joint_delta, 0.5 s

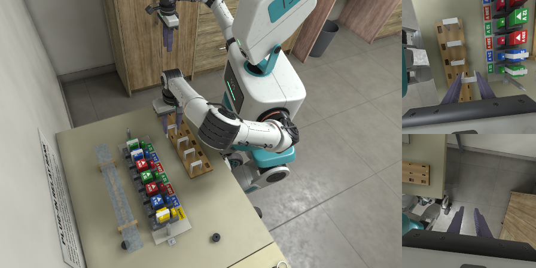R joints 150 79 -122 115 -69 110 22, 334 -390 192, 0 0 -100, 25 -97 0, 31. L joints 125 15 -112 106 -60 72 5, 376 24 106, 0 -1 -100, 96 27 0, 43. Torso joints 217. Base. Camera 478 678 952, -20 -57 -80, -97 21 10

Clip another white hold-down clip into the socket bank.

L501606478348505617268490 B500500500
